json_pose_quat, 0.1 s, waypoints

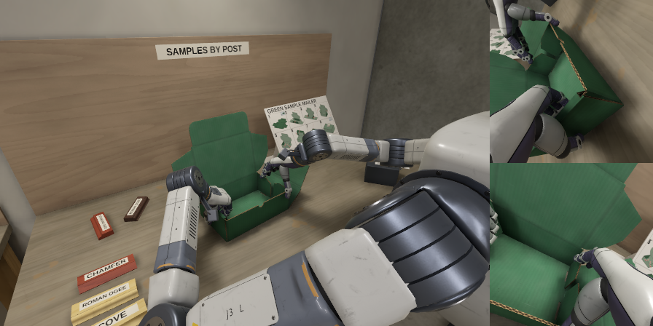R 556 25 78, 12 18 -98, 99 2 13, 96, tips 15 -20 118, 21 113 121, 4 117 120, -13 115 117, -27 109 99. L 566 245 30, 34 7 -94, -13 99 3, 35, tips 15 -24 124, 20 -75 125, 4 -74 125, -12 -71 122, -28 -73 109. Base. Camera -16 465 508, 78 -45 -43, -52 -86 -5
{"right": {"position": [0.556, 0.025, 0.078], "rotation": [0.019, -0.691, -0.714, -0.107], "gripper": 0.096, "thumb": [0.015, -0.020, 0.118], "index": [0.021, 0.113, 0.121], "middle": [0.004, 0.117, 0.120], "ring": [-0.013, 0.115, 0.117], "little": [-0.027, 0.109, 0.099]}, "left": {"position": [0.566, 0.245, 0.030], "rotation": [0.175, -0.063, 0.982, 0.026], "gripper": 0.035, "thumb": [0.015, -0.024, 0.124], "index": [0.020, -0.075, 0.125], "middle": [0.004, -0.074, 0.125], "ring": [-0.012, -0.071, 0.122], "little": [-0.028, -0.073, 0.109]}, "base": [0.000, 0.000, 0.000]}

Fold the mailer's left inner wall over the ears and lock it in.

{"right": {"position": [0.553, 0.023, 0.060], "rotation": [0.039, -0.696, -0.713, -0.081], "index": [0.021, 0.116, 0.119], "middle": [0.001, 0.089, 0.125], "ring": [-0.012, 0.115, 0.117], "little": [-0.029, 0.112, 0.096]}, "left": {"position": [0.568, 0.249, 0.030], "rotation": [0.174, -0.063, 0.982, 0.025], "gripper": 0.021, "thumb": [0.015, -0.032, 0.122], "index": [0.020, -0.068, 0.124], "middle": [0.004, -0.068, 0.124], "ring": [-0.012, -0.068, 0.122], "little": [-0.028, -0.071, 0.109]}}
